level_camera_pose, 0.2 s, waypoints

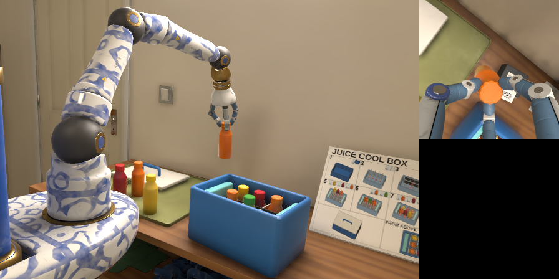R 70 183 1186, 16 92 35, 91 0 -42, 28, tips 0 -20 146, 20 12 146, -19 11 146. Base. Camera 493, 1 20 98, 100 -6 0
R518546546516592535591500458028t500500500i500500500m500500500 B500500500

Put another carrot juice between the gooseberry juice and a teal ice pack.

R522546534515593533591500458013t500525486i469481478m533483477
